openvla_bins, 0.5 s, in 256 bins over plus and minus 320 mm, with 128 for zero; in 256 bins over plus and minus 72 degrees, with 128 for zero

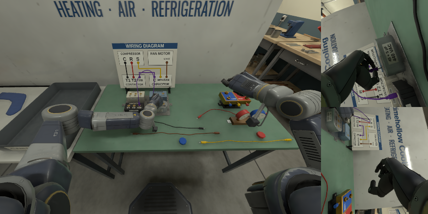R 326 -89 499, 26 -11 96, -76 -63 13, 15, tips 17 26 106, 17 68 108, 6 43 74, -10 40 66, -22 39 60. L -54 -44 690, -45 -31 84, -85 43 -29, 1, tips 18 -34 106, 19 -56 108, 6 -44 64, -10 -42 58, -21 -42 52. Base. Camera 570, 0 -67 -74

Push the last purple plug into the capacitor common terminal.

128 128 128 128 128 128 41 128 128 128 128 128 128 128 128 128 128 128 128 128 128 128 128 130 131 128 128 128 0 128 128 128 128 128 128 128 128 128 128 128 128 128 128 128 128 128 128
